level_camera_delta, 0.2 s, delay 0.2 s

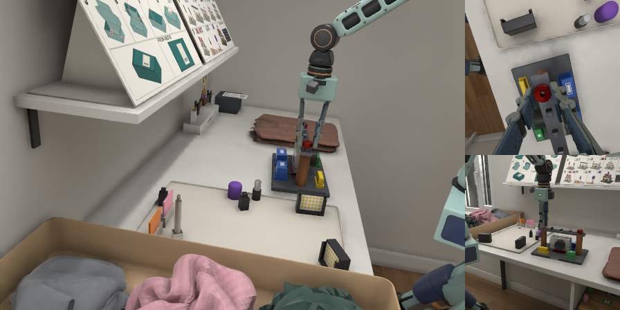R 248 368 1049, 0 100 1, -99 0 11, 28. Base. Camera 530, 3 38 92, 100 -9 0

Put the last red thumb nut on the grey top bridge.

R500502500500530500491 B500500500
